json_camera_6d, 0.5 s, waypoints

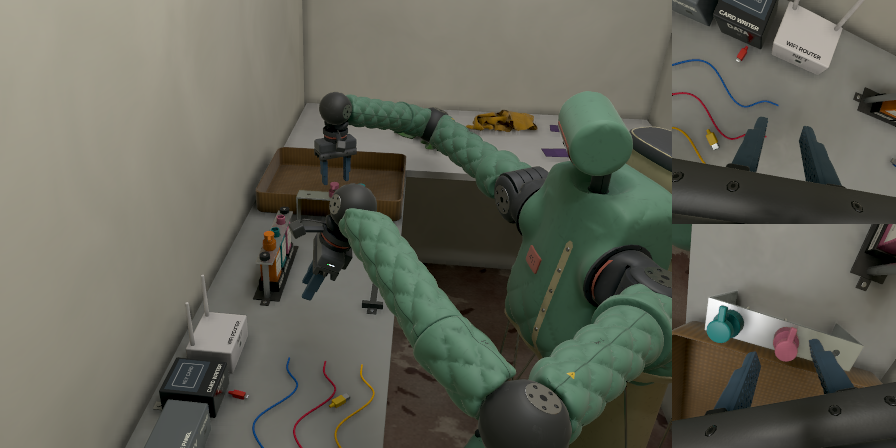R -1 -131 1798, 0 87 50, -92 20 -34, 55. L -55 126 1273, -42 76 50, -2 -56 83, 37. Camera 948, 0 -87 -50
{"right": {"position": [-0.001, -0.131, 1.798], "rotation": [0.397, 0.457, -0.796, -0.918, 0.198, -0.344], "gripper": 0.055}, "left": {"position": [-0.055, 0.126, 1.273], "rotation": [-0.907, -0.341, -0.248, -0.019, -0.556, 0.831], "gripper": 0.037}}

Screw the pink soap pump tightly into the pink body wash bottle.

{"right": {"position": [-0.004, -0.096, 1.820], "rotation": [0.411, 0.454, -0.790, -0.912, 0.204, -0.356], "gripper": 0.055}, "left": {"position": [-0.056, 0.126, 1.273], "rotation": [-0.907, -0.340, -0.248, -0.019, -0.556, 0.831], "gripper": 0.037}}
